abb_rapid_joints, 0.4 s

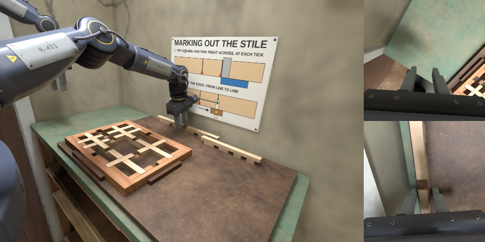R joints -24 83 -54 38 36 62 88, 713 -92 38, 20 0 -98, -98 0 -20, 32. L joints 27 12 22 111 -29 60 -139, 391 300 175, 0 0 -100, 51 -86 0, 32. Torso joints 465. Base. Camera 148 -560 341, 72 60 -36, 65 -76 5
T_ROB_R: MoveAbsJ [-24.3,82.6,-54.3,37.9,36.0,62.1,88.4], vmax, fine, tool0;
T_ROB_R: g_MoveTo 32.4;
T_ROB_L: MoveAbsJ [26.6,11.8,21.9,110.7,-28.7,59.5,-139.5], vmax, fine, tool0;
T_ROB_L: g_MoveTo 31.9;
Set_torso [465.3];
Set_base [0.0,0.0,0.0];

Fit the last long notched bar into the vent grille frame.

T_ROB_R: MoveAbsJ [-24.3,82.7,-54.4,37.6,36.0,62.3,88.6], vmax, fine, tool0;
T_ROB_R: g_MoveTo 0.4;
Set_base [0.2,-0.1,0.0];
